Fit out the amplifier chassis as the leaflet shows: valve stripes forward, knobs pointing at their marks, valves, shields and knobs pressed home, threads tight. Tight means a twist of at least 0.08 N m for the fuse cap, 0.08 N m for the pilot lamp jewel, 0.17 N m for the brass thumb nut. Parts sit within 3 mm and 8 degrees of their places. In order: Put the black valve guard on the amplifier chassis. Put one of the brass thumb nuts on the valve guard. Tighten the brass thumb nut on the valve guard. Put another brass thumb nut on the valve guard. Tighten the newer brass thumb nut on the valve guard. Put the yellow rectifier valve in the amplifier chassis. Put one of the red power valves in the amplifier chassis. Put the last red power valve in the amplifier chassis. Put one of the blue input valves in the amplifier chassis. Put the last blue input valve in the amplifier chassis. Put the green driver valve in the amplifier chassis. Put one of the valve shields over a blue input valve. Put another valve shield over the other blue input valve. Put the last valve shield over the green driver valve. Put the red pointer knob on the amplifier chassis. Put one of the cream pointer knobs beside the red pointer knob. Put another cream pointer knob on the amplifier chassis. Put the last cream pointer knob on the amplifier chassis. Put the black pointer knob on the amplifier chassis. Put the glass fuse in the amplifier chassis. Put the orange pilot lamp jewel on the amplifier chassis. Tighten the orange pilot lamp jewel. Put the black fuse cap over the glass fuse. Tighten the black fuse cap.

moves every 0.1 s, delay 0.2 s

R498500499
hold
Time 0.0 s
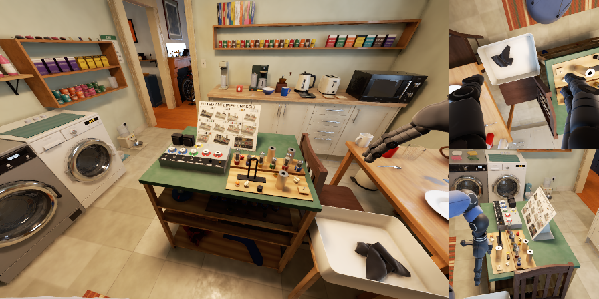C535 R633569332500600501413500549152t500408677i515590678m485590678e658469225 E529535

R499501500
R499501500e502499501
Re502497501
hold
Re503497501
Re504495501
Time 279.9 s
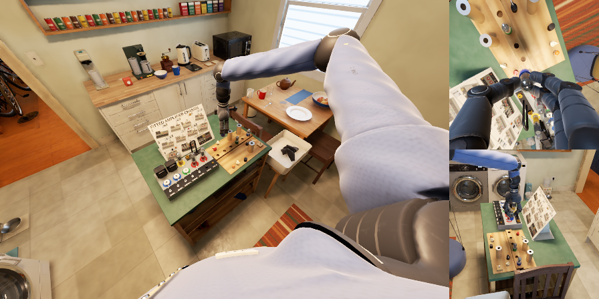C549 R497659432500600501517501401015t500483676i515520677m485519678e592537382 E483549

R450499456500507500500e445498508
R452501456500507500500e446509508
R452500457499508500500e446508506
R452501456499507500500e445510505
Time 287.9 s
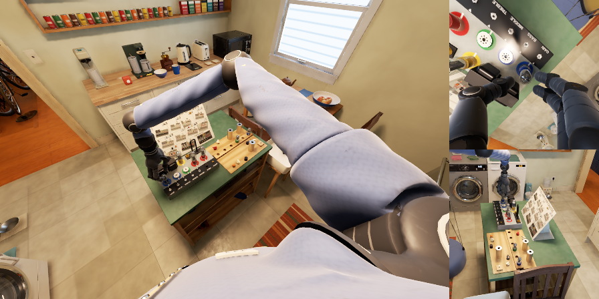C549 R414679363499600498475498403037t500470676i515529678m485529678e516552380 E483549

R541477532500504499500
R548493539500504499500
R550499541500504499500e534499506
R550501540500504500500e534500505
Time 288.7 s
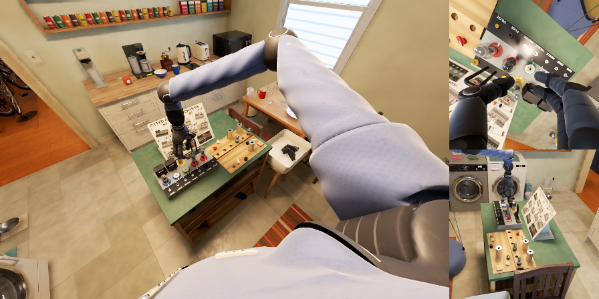C549 R445665389499600498466498406037t500470676i515529678m485529678e550539386 E483549

R550501541501504500500
R550501540501504499500
R550501540501504499500e518501499
R550501540501505500500e515503499
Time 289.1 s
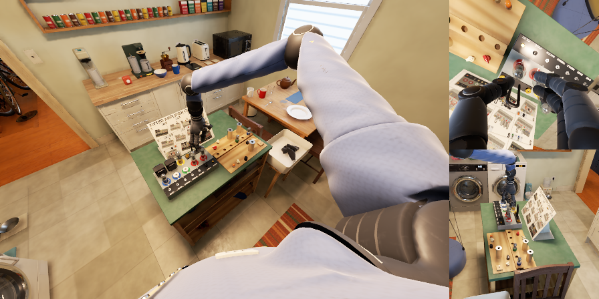C549 R467665409499600498459498409037t500470676i515529678m485529678e568537386 E483549

R550501540501505500500e513504499
R551502539500504500500e510506499
R550501540501504500500e508504499
R549500540501505500500
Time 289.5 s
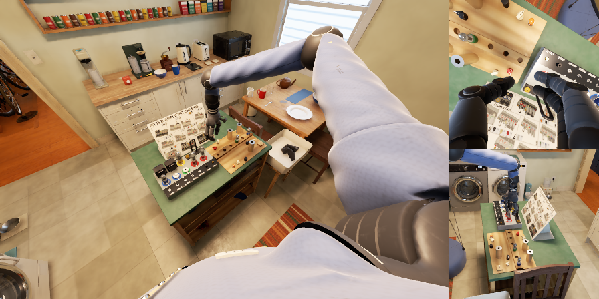C549 R488666426500600499454499411037t500470676i515529678m485529678e582538384 E483549

R550501540501505499500
R550501540501504499500
R549501539501504500500e494506502
R550501540501504500500
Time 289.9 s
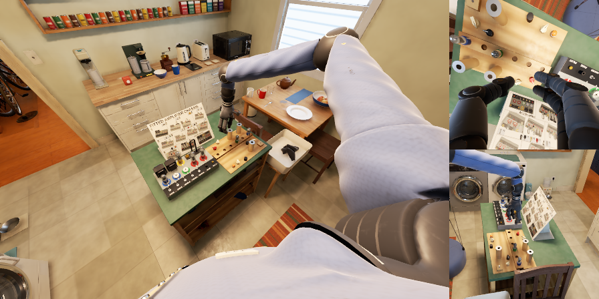C549 R508666443500600499448499415037t500470676i515529678m485529678e592538382 E483549

R550501540501504499500
R550501540501505499500
R549501539501505500500
R549506538502504500500e477514507
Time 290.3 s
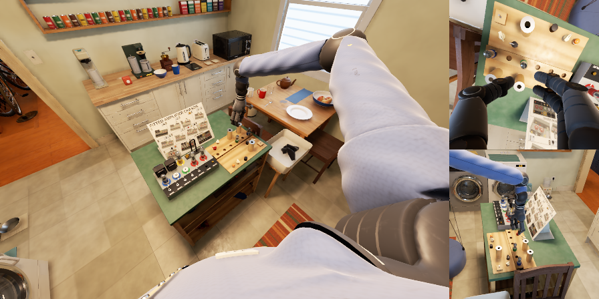C549 R528666461500600499443499418037t500470676i515529678m485529678e597538381 E483549

R545513535502504499500
R536522529
R523532518501502499500
R513538507
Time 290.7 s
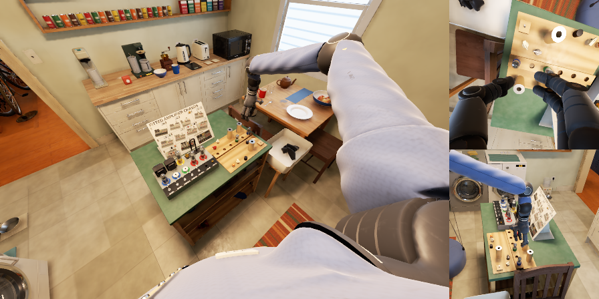C549 R547668477500600499438499422037t500470676i515529678m485529678e596541381 E483549

R505534501
R502524498
R501516497
R501509498
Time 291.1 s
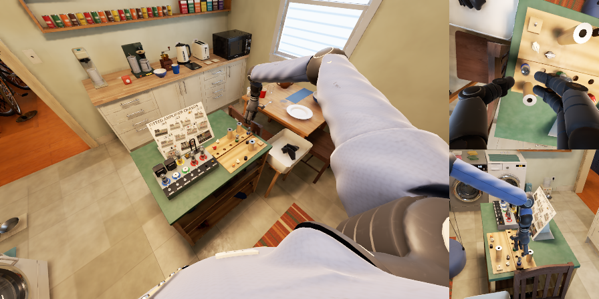C549 R552681480501600500437500422037t500470676i515529678m485529678e592551383 E483549

hold
hold
hold
hold
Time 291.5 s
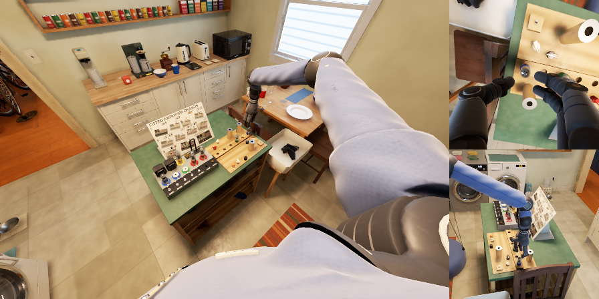C549 R551684481501600500437501422037t500470676i515529678m485529678e591553383 E483549

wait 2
R503505497
R503510497
R504518497500501501500
R503524497
R503526497
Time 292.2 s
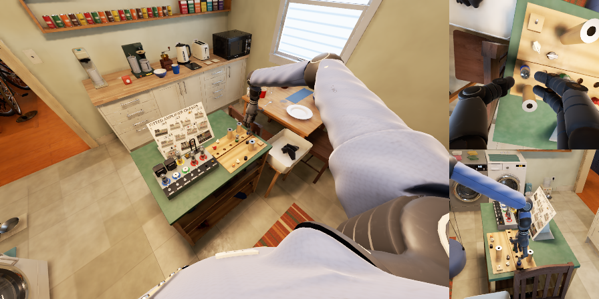C549 R551687480500600500437501422037t500470676i515529678m485529678e591554383 E483549

R502525497
R502520498
R502516498
R501511498
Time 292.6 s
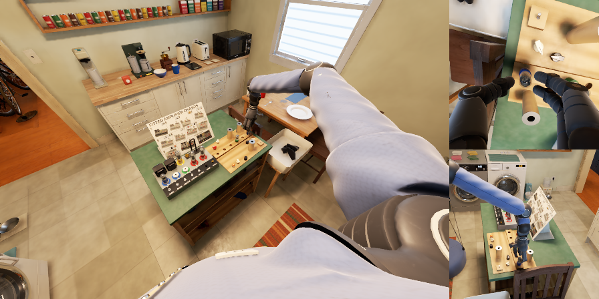C549 R552697480500600500436500423037t500470676i515529678m485529678e589561383 E483549

R502507498
hold
hold
hold
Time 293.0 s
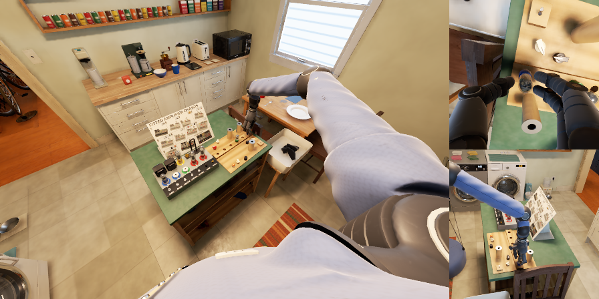C549 R552701480500600500436500423037t500470676i515529678m485529678e588565383 E483549

Rt500504500i500496500m500496500
hold
Rt500504500i500496500m500496500
Rt500504500i500496500m500496500
Rt500504500i500496500m500496500
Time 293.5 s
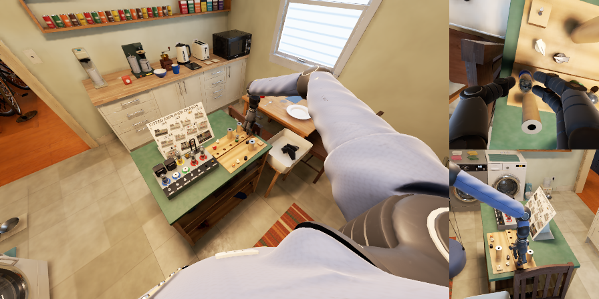C549 R552701480500600500436500423031t500473676i515526678m485527678e588565383 E483549

Rt500504500i500496500m500496500
Rt500504500i500496500m500496500
Rt500504500i500496500m500496500
Rt500499500i500496500m500501500
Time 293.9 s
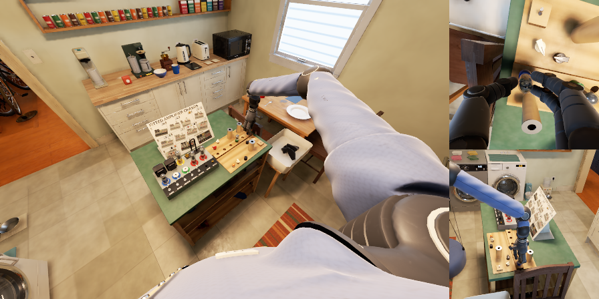C549 R552701480500600500436500423022t500477676i515522678m485522678e588565383 E483549

Rt500505498i500497499m500497499
Rt500517493i500488495m500487495
Rt500523491i500485494m500483494
R502498498t500520491i500485494
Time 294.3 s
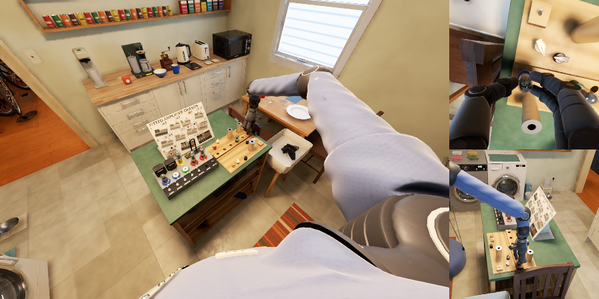C549 R552701480500600500436500423018t500479676i515519678m485521678e588565383 E483549

R502491498i500485494m500483494
R502478498t500520491i500484494m500482493
R502463498
R499451496500499500500t500522490i500482493m500480493
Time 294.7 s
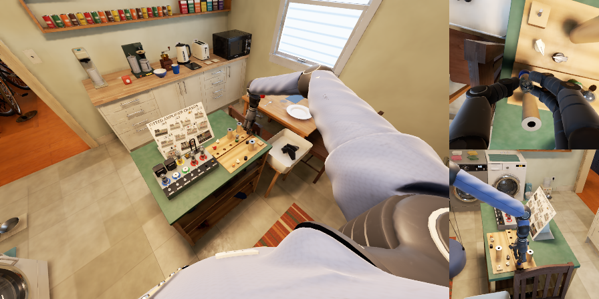C549 R552698480500600501436500423015t500482675i515518677m485520677e589564383 E483549

R495444491t500523489i500481492m500479492
R484448482499497500500t500526487i500479491m500477491
R470459471499495500500t500527486i500478490m500476490e488475502
R458474462499493500500e482482504
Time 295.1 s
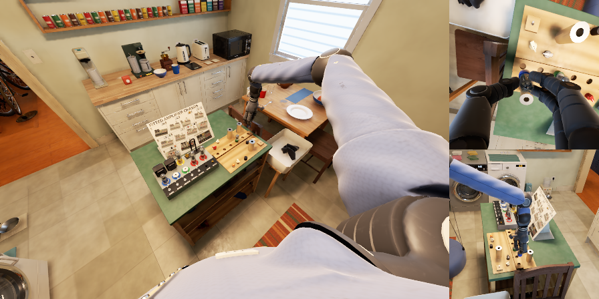C549 R549677478500600502437501422015t500482675i515518677m485520677e596551382 E483549

R454484458498492500500e480489505
R452488457498492500500e475494507
R451491456499492500500e474496507
R452490457499492500500e470497508
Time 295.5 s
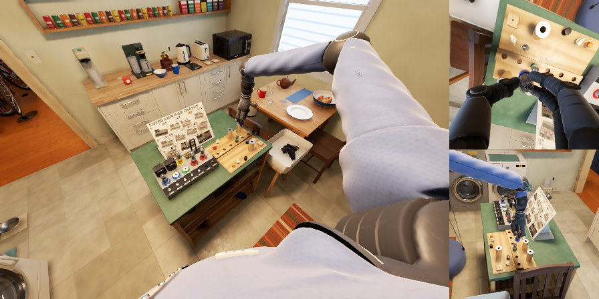C549 R532666463500600501446501416014t500482675i515518677m485520677e600540380 E483549

R452489456499492501500e469496508
R452489456499492501500e464496509
R451489456499492500500
R451490457499492500500
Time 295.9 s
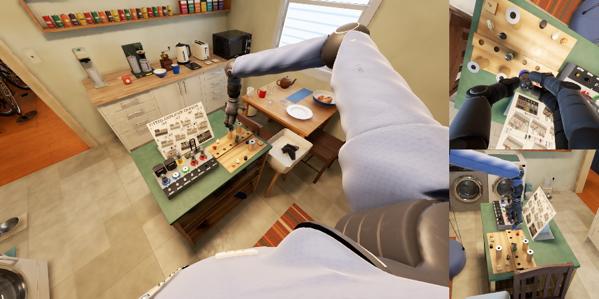C549 R511661445500600501456501410014t500482675i515518677m485520677e597535380 E483549

R452490458499492501500
R452489457499492501500e456496508
R452489457499492500500e451496508
R452488457499492500500e450496507
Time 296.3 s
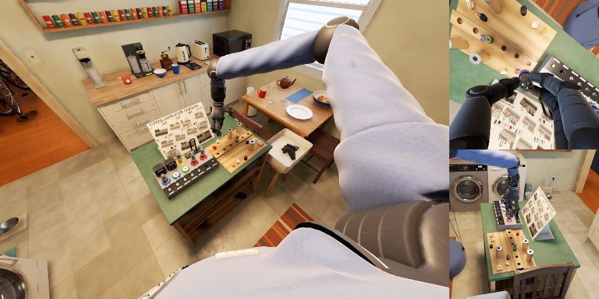C549 R490657427499600501466501406014t500482675i515518677m485520677e589532382 E483549

R452489457499492500500e450498506
R452488457499492501500e448496504
R452489457499492501500
R452489458500493500500
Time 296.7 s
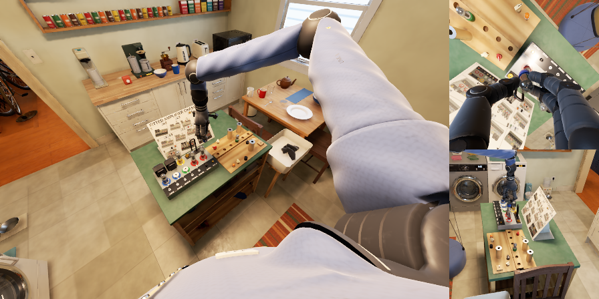C549 R469652409500600501478501403014t500482675i515518677m485520677e574528384 E483549

R452489457500492500500
R452489457500492500500e441498498
R452489457499492501500e436483492
R455498459499493500500e436485490
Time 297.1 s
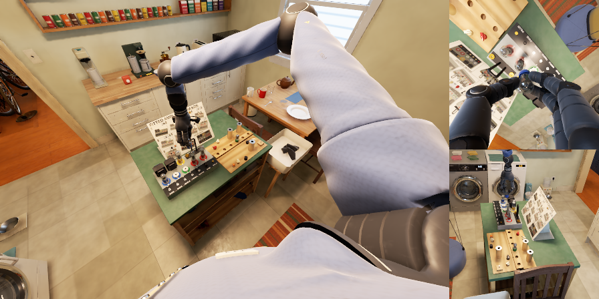C549 R448647392499600501489501401014t500482675i515518677m485520677e557525384 E483549

R458514462500493500500e439504492
R469535471500495501500e450528497
R485552485500497501500e463539500
R497558496e477546503
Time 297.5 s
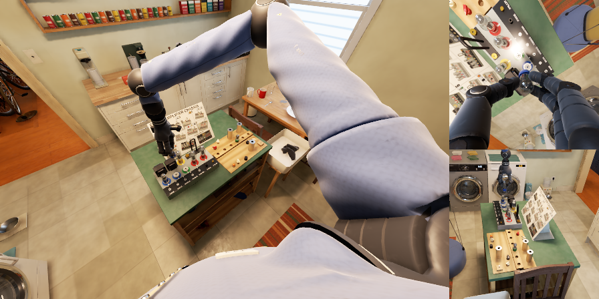C549 R430649376500600501499501400014t500482675i515518677m485520677e536520382 E483549

R502554500e485552504
R503544499e487544502
R503536498e487533500
R502526499e486523498
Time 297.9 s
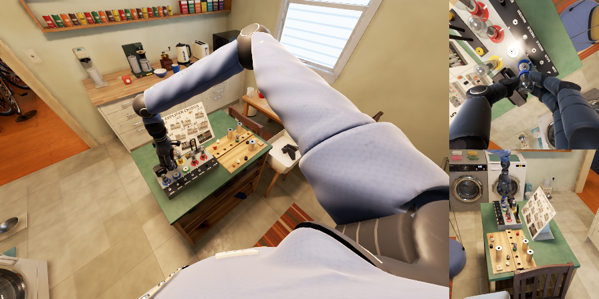C549 R427672373500600500501500400014t500482675i515518677m485520677e528536382 E483549

R501517499
R502510499
hold
hold
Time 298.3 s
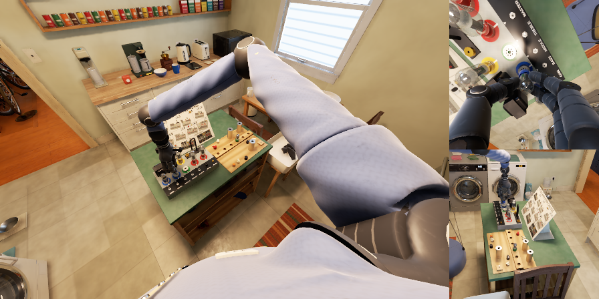C549 R427680373499600501501501400014t500482675i515518677m485520677e526544383 E483549

hold
Rt500526487m500475489
hold
hold
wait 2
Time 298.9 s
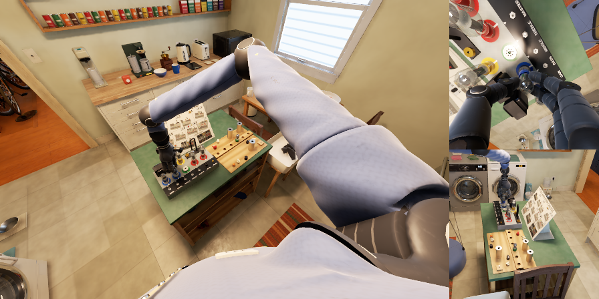C549 R427681373499600501501501400014t500482675i515518677m485520677e527544383 E483549

R502501500499500500500
R501503500
R501505500499500500500
R501505500499500500500
R501504501498500500500
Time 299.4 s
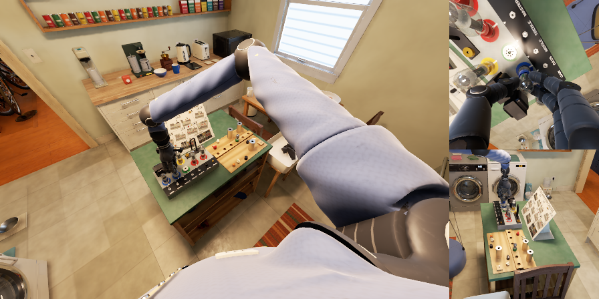C549 R427681374499600500501500400014t500482675i515518677m485520677e527545383 E483549

R501504501
R501505500499500500500
R502506499
R502506499
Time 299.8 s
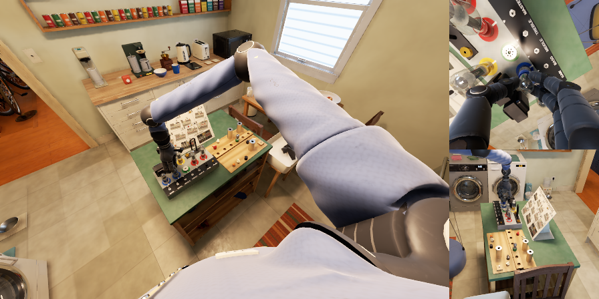C549 R427683374499600497501497400014t500482675i515518677m485520677e527547383 E483549

R501505499
R501505498
R501505499
R502505499
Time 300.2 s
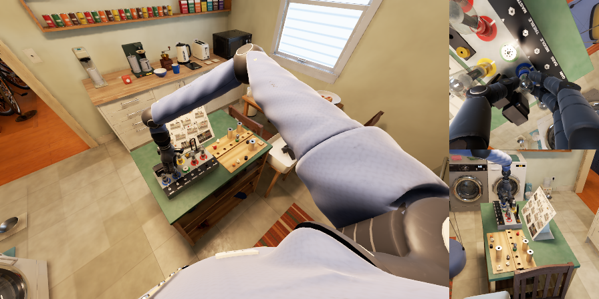C549 R427685374500600497501497400014t500482675i515518677m485520677e526548383 E483549

R502505500
R502504499
hold
R501501499
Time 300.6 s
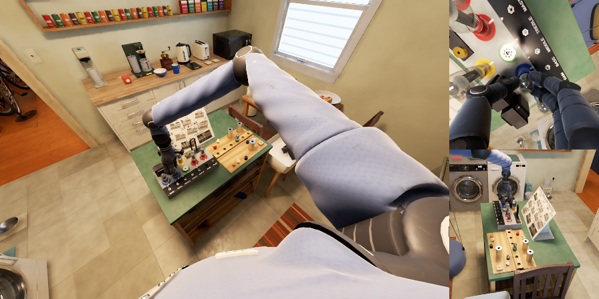C549 R427688374500600497501497400014t500482675i515518677m485520677e526550383 E483549

hold
hold
R502504499
R502507499
R502509499
